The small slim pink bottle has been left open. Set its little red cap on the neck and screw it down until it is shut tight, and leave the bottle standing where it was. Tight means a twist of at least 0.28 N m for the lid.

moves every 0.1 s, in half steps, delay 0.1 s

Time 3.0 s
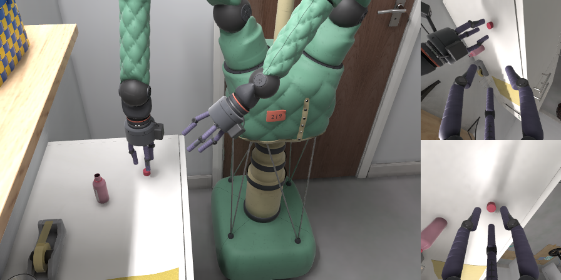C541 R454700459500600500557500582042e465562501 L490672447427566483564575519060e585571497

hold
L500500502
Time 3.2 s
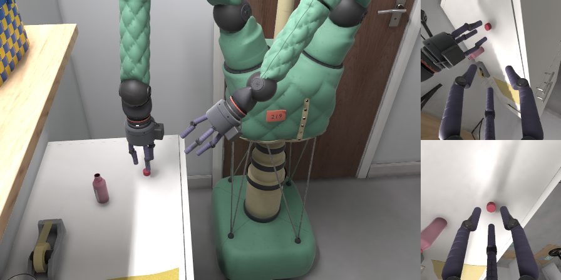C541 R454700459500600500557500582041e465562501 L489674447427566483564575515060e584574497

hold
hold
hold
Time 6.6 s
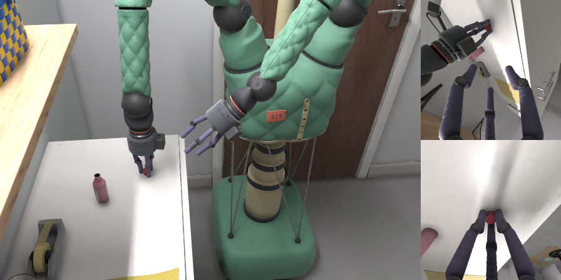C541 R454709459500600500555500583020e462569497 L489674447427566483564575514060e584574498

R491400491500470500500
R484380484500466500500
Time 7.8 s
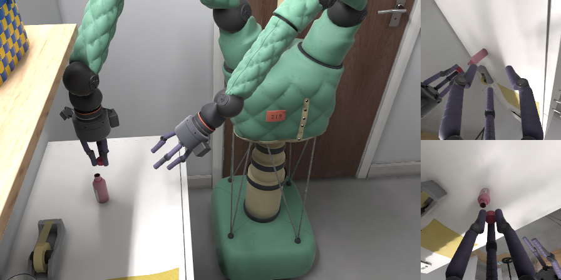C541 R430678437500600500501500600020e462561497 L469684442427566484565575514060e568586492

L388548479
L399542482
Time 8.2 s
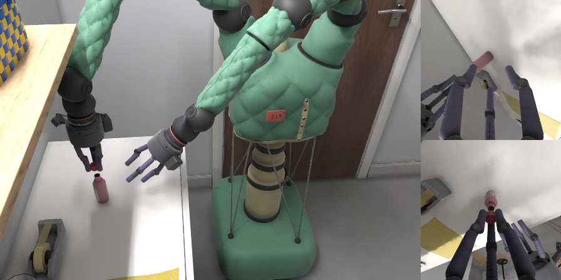C541 R427680433500600500493500600020e461564494 L449693438427566484565575515060e553597488

L449518491
L470510496
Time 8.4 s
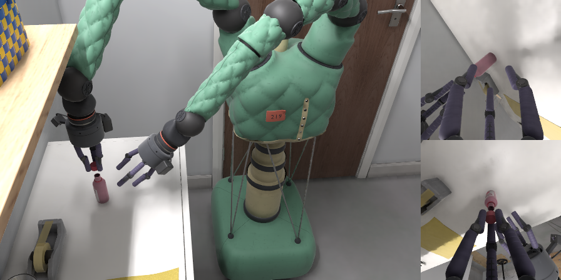C541 R427680433500600500493500600020e461564494 L445695437427566484565575514060e548602487

hold
hold
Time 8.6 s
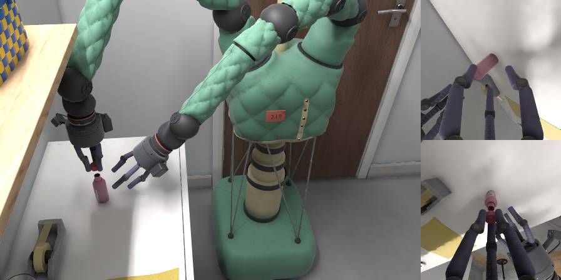C541 R427680433500600500493500600020e461564494 L441696436427566483565575514060e546605487

hold
hold
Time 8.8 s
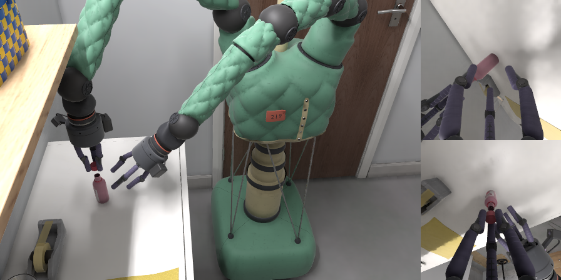C541 R427680433500600500493500600020e461564494 L441697436427566483564575515060e545606487

hold
L486506500
L472514496
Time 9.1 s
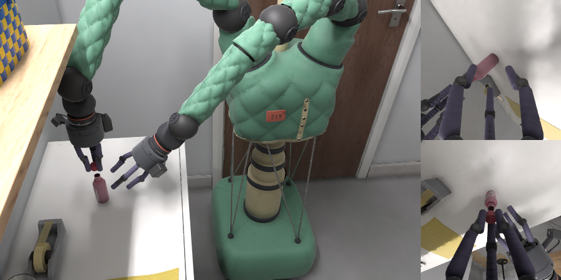C541 R427680433500600500493500600020e461564494 L440697436427566483564575514060e545606487

L460520495
L458518494
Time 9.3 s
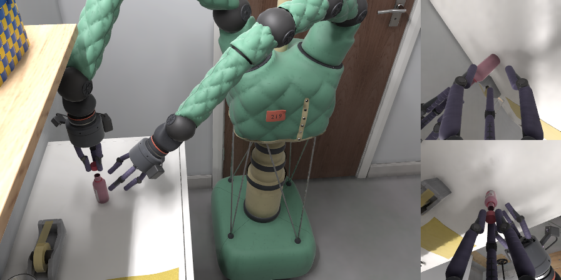C541 R427680433500600500493500600020e461564494 L438698435427566483564575515060e544608487

L460514495
L466510495500500502500
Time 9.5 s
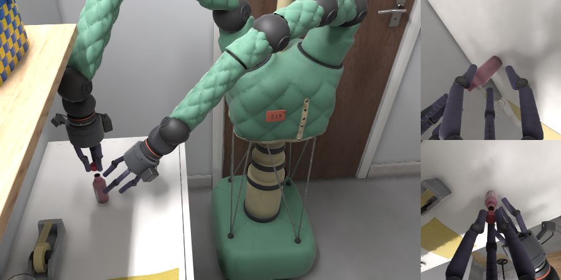C541 R427680433500600500493500600020e461564494 L434700435427566483565575515060e541612487

hold
R502496502
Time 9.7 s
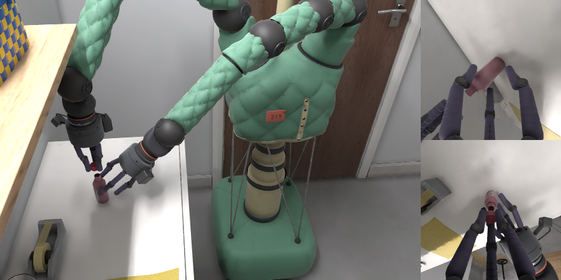C541 R427680433500600500493500600020e461564494 L431701434427566484564575514060e539616488

L500496502
L502496502500500500463
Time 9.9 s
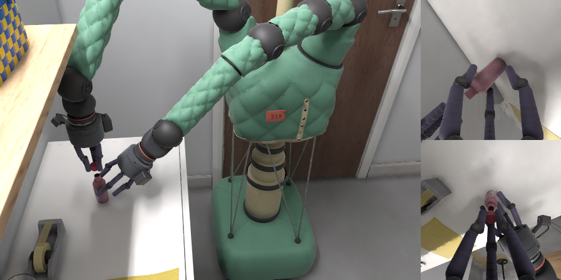C541 R427680433500600500493500600020e461564494 L430701434427566484564575514060e539618488

hold
hold
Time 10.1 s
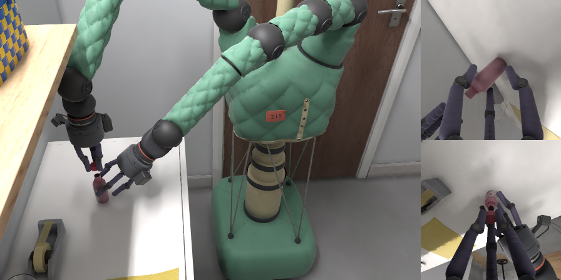C541 R427680433500600500493500600020e461564494 L430701434426566484564575515060e538618488

hold
hold
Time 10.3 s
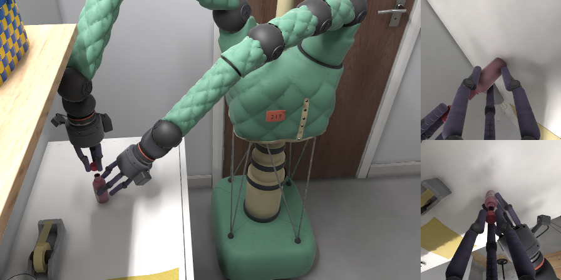C541 R427680433500600500493500600020e461564494 L430702434427566484564575515041e538619488

hold
hold
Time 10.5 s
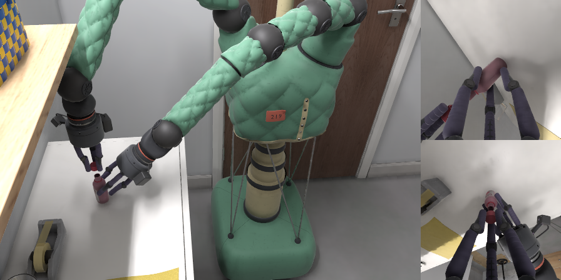C541 R427680433500600500493500600020e461564494 L430701434427566484564575515040e538619488

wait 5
L507494505
hold
hold
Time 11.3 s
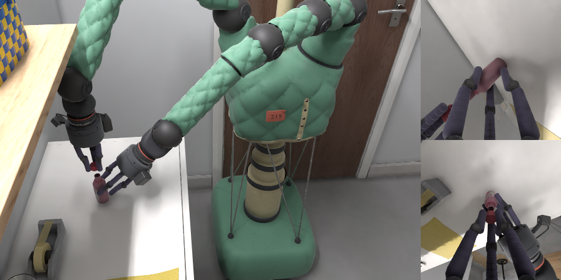C541 R427680433500600500493500600020e461564494 L430701434427566484564575515040e538619488

hold
hold
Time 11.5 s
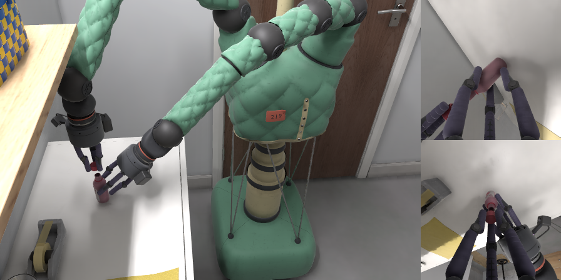C541 R427680433500600500493500600020e461564494 L430701434427566484564575515040e539618488

hold
R502498502
R504502503
R504508503
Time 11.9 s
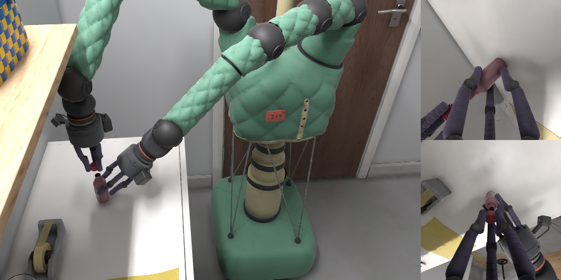C541 R427680433500600500493500600020e461564494 L430701434427566484564575515040e539618488

R504510503498500500500
R504512503
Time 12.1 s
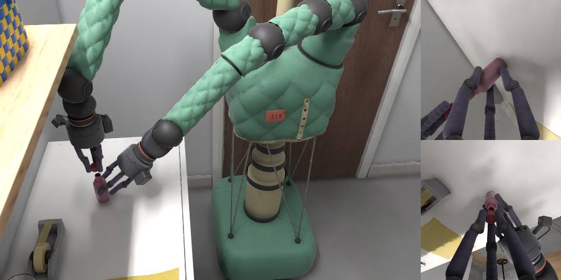C541 R427681433500600500493500600020e461565494 L430701434427566484564575515040e539618488

R504512503
R504512503
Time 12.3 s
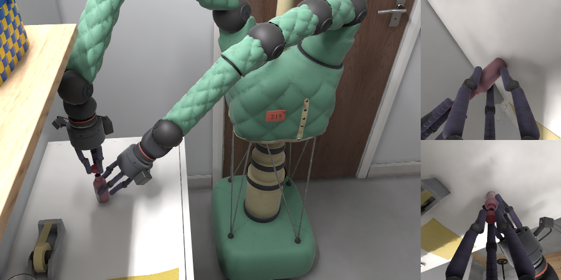C541 R427682433500600500493500600020e461565494 L430701434427566484564575515040e539618488

R504512503500500498500
R502510502
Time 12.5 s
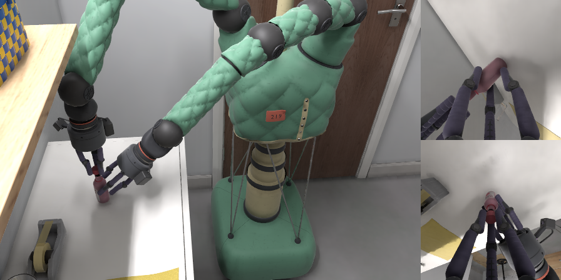C541 R427683433500600500493500600020e460566494 L430701434427566484564575515040e539618488

R502510502
R502510502
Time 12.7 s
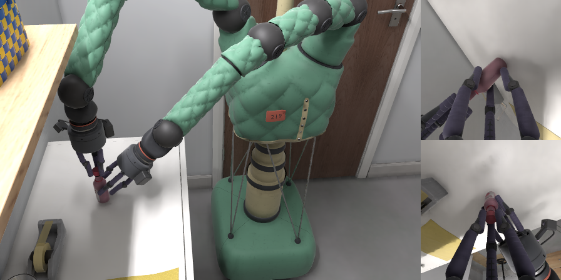C541 R427684433501600500493500600020e460567493 L430701434427566484564575515040e539618488

R504510503
R504508503
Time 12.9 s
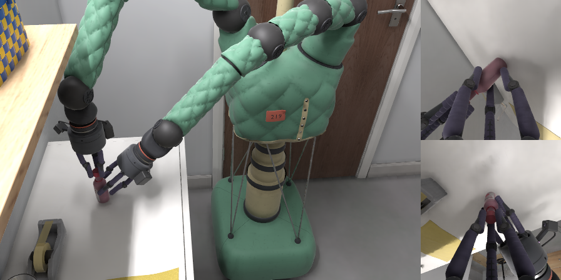C541 R427685433501600500493500600020e460567493 L430701434427566484564575515040e539618488

R502508502
R502508502
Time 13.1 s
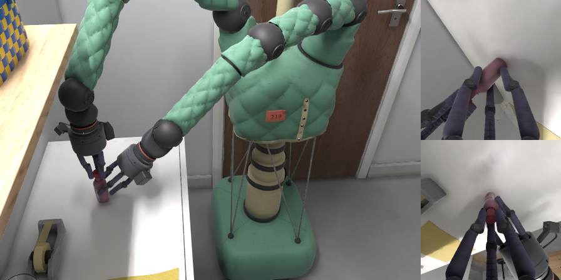C541 R427687433501600500493500600020e459568492 L430701434427566484564575515040e539618488

R502508502
R502506502
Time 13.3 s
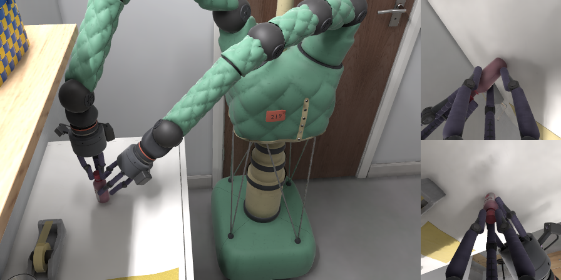C541 R427688433501600500493500600020e459568492 L430701434427566484564575515040e539618488

hold
R502500500
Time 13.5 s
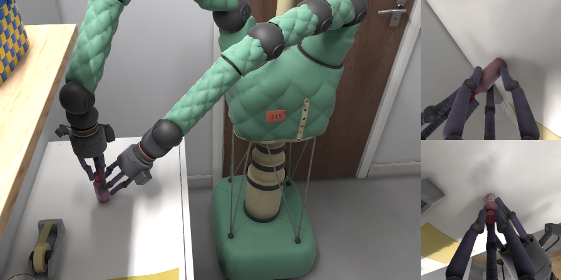C541 R427688433501600500493500600020e459569492 L431702434427566483565575515040e538618488

R502496502 L503496505500500500500
hold
hold
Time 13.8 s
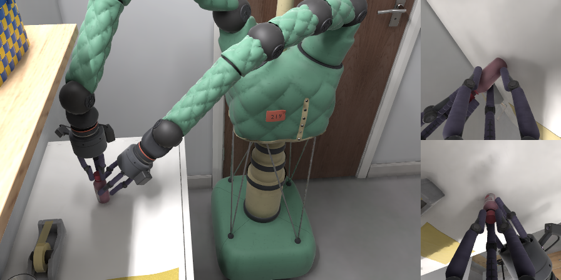C541 R427688433501600500493500600020e459569492 L431702434427566484565575515040e538618488

hold
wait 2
R502496500498524500500
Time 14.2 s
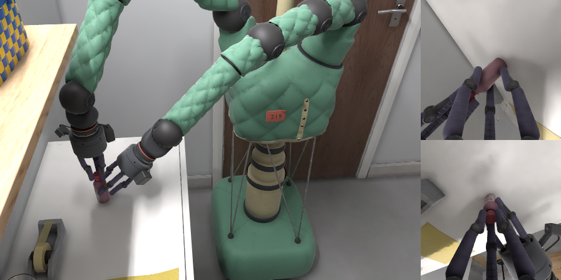C541 R427688433501600500493500600020e459569492 L430701434427566483565575514040e538618488

R502496500498552500500
R502496500498590500500
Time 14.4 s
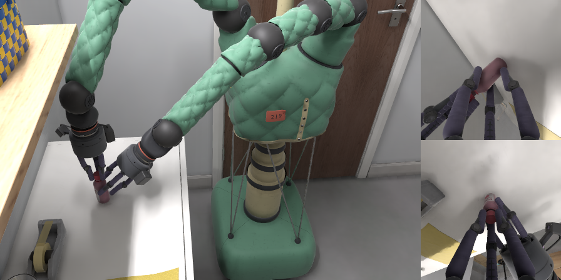C541 R427688433501600500495500600020e459569492 L430701434427566483565575514040e538618488

R502496500500618500500
R502496500500636500500 L505496505
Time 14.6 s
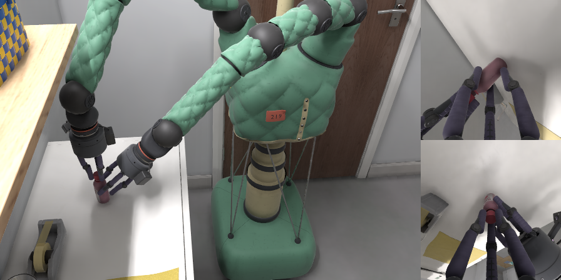C541 R427688433501600500523500597020e459569492 L430701434427566483565575514040e538618488

R502496500500642500500
R502496500498644500500
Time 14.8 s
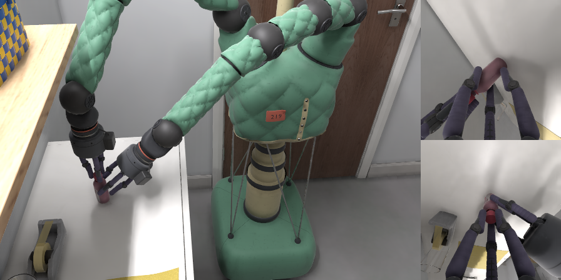C541 R427688433501600500557499582020e459569492 L430701434427566483565575515040e538618488

R502498502498646500500
R502498502500646500500
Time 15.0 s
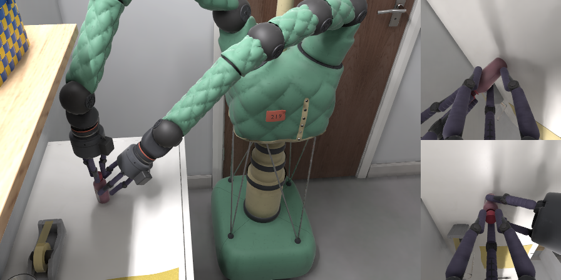C541 R427688433501600500579499562020e459569492 L431701434427566483565575515040e538618488

R502498502500648500500
R502496502500648500500
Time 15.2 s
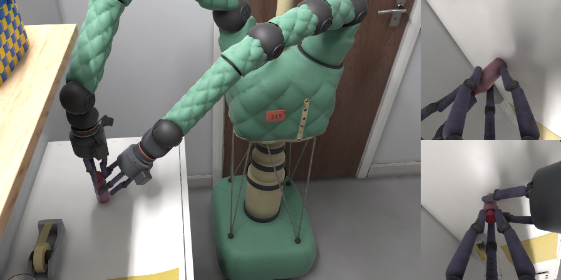C541 R427688433501600500599499516020e459569492 L431702434427566483565575515040e538618488

R502496500500646500500
R502496500500646500500
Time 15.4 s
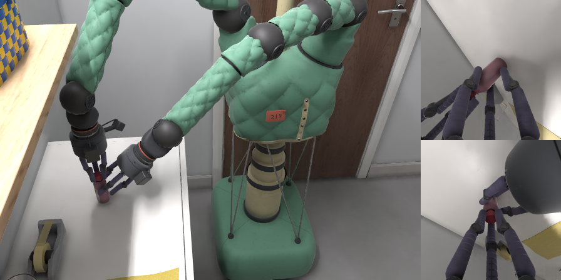C541 R427688433501600500599499486020e460570492 L431702434427566484565575515040e538618488

R502498502500646500500
R502498502500646500500
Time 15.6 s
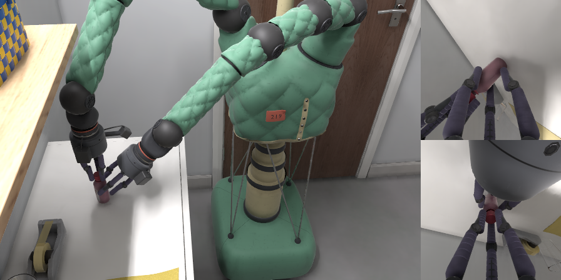C541 R427688433501600500586499449020e460570492 L431701434427566484565575515040e538618488

R502498502500646500500
R502498502500648500500
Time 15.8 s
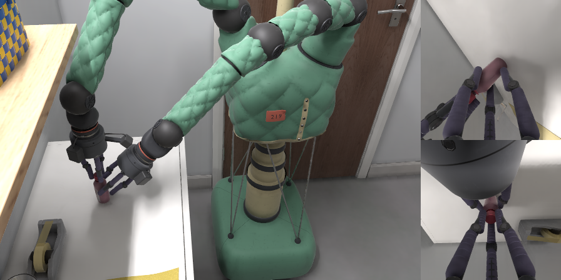C541 R427689433501600500551499414020e460570492 L431702434427566484565575515040e539618488

R502498502500648500500
R502498502500648500500
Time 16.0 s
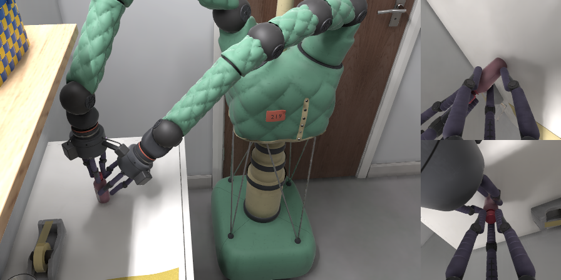C541 R427689433501600500513500401020e460570492 L431702434427567484565575515040e538618488

R502498500500646500500
R502498500500642498500
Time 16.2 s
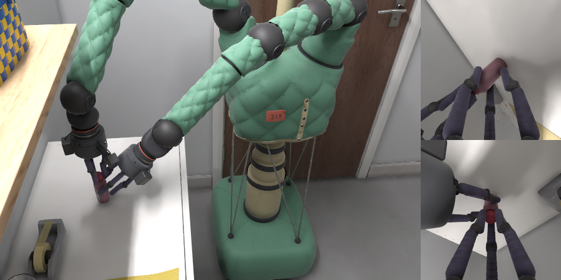C541 R427689433501600499473500404020e460570493 L431702434427566484565575515040e538618488

R502498500500636498500
R502496500500620500500
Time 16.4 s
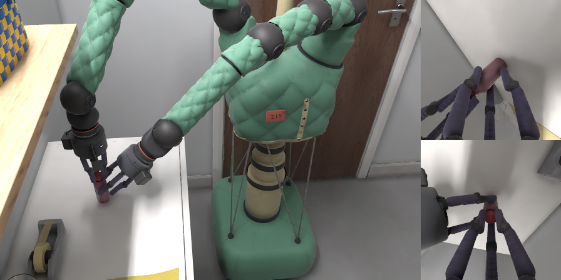C541 R427689433501600500446500416020e460571493 L431702434427567484565575515040e538618488

R502496502500604500500
R502496502500584500500
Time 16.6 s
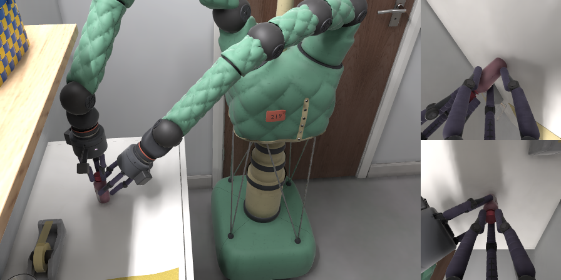C541 R427689433501600500420500440020e460571493 L431701434427567484565575515040e538618488

R502496500500570500500
R500496500500556500500
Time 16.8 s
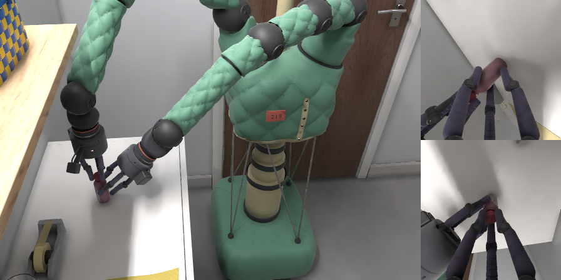C541 R427689433500600500408500462020e461571493 L431701434427567484565575515040e539618488

R500496500500546500500
R502496500498534500500
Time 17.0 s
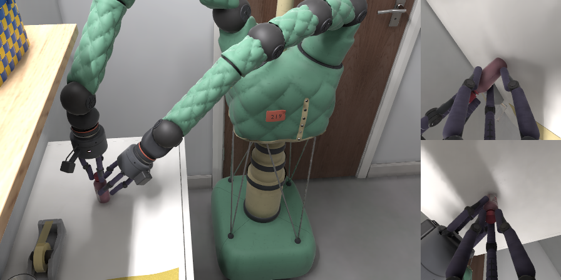C541 R427689433500600500402500480020e461571493 L431701434427567484565575514040e539618488

R502496500498526500500
hold
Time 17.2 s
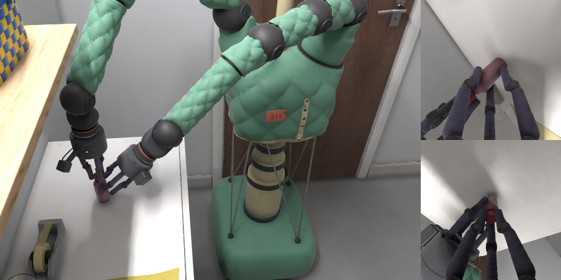C541 R427689433501600500401501489020e461571493 L431701434427567484565575514040e539618488

hold
hold
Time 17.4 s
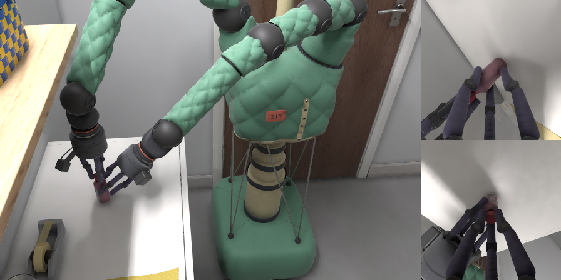C541 R427689433501600500400501492020e461571493 L431701434427567484565575514040e539618488

hold
R502496502498502500521 L503496505500498500519
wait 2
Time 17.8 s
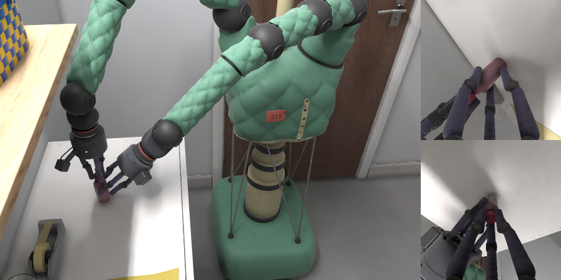C541 R427689433501600500400501493020e461571493 L431701434427567484565575513040e539618488

hold
hold
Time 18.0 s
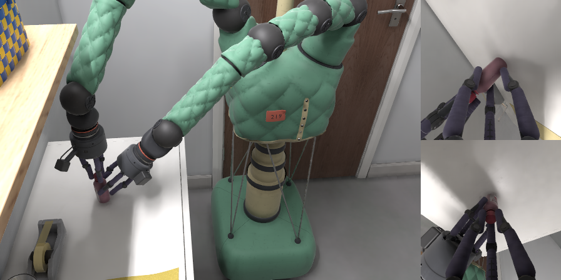C541 R427689433501600500400501493024e461571493 L431702434427567484565575513041e538618488

L504494503500498502500
R502494502 L508494503
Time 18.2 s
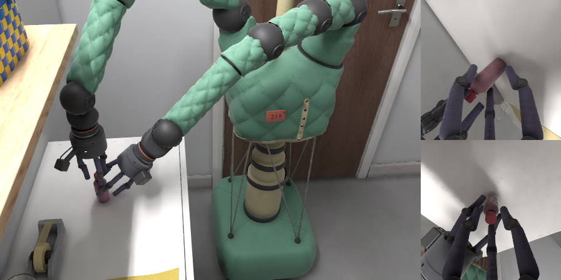C541 R427689433501600499400501494041e461571493 L431702434427567484565575514059e538618488

R502478502 L519488507
R502458502 L535482509
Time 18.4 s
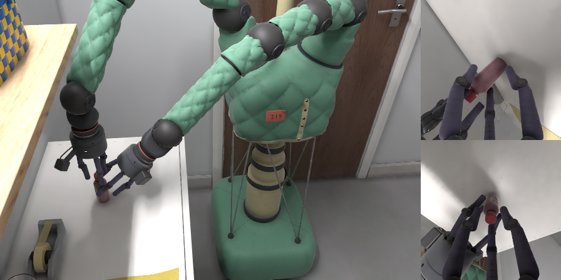C541 R427689433501600499400501494041e461571493 L431701434427566484565575514059e538618488

R505430505498500500500 L555470514
R509414509494500501500 L570458518
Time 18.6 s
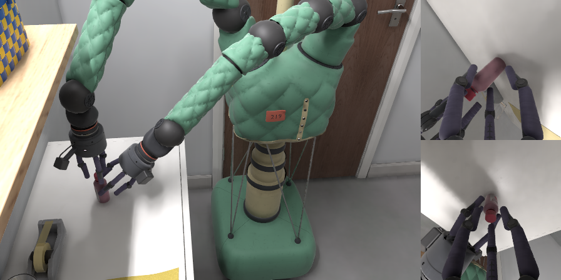C541 R427687433501600499400501494041e461570494 L432701434427566483565575514059e540615487

R517412521481500503500 L580442521
R530422532469500506500 L582428523
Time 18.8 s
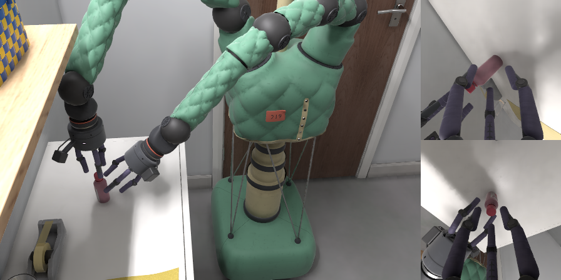C541 R427683433501600499400501494041e463566496 L435699435427566483564575514059e543609487

R539436542460500509500 L576422523
R542446546456500508500 L568424521
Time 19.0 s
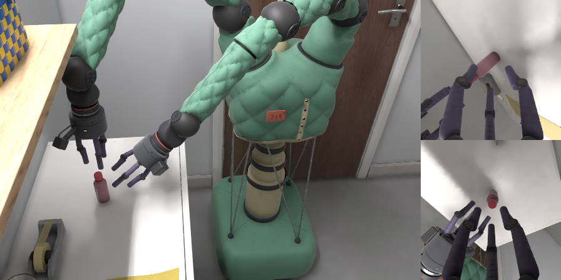C541 R429676435500600494400499494041e465560502 L442695436427566483564575514059e547601487

R541454542458500508500 L556434518
R535460539461502507500 L542446514
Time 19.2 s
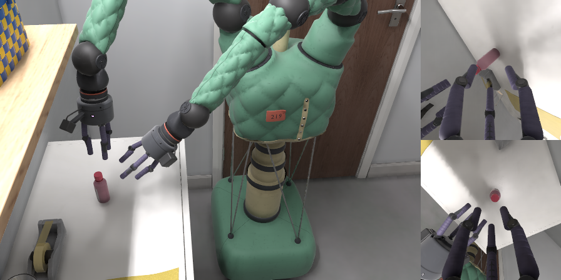C541 R433670439497598480400496494041e469554510 L449687438427566483564575514059e552594488

R530466532467502506500 L527464510
R522472527475502507500 L515478506
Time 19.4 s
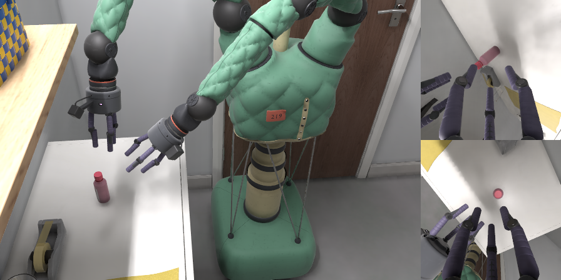C541 R436667442495595469400493495041e472549516 L452683439427566483564575514059e555589489

R513480520483500504500
R509488511492500503500
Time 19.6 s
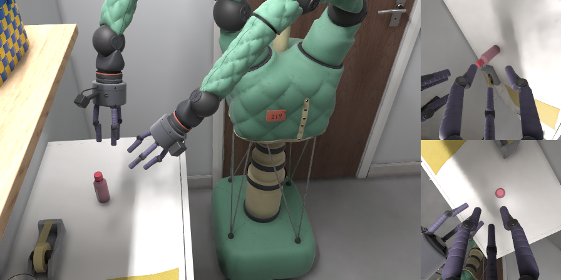C541 R437665444494593463400492496041e475547521 L454681440427566483564575514059e556587489

hold
hold
